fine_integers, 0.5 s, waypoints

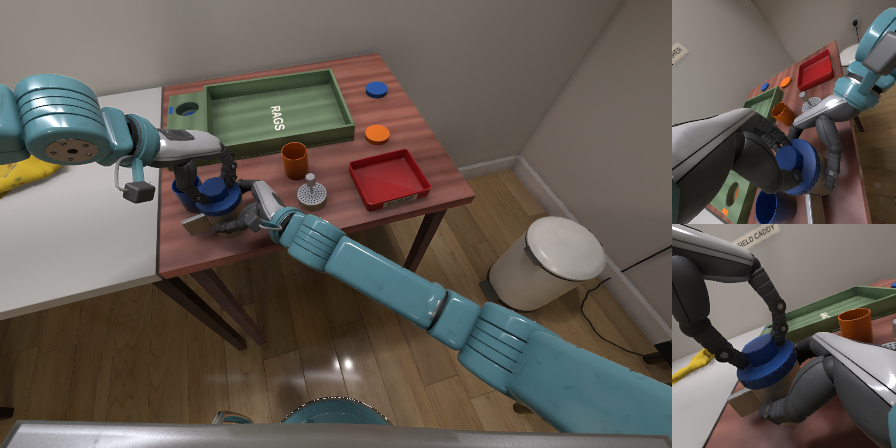R 494 213 43, 2 90 -44, 100 -2 0, 62, tips 16 8 124, 21 85 125, 4 86 125. L 492 211 110, 0 0 -100, -81 58 0, 34, tips 14 -22 124, 22 -69 125, 4 -71 125. Camera 162 1 511, 55 1 -84, 2 -100 0
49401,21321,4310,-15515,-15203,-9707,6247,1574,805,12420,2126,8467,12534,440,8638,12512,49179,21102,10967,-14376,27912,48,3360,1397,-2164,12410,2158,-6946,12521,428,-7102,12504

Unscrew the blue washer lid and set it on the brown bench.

49469,21226,4314,-15532,-15160,-9735,4737,1817,4307,11718,2009,6278,12230,416,7335,12411,49457,21137,11055,-25502,18351,-9,1848,1793,-4062,12011,2040,-5582,12136,467,-6410,12304
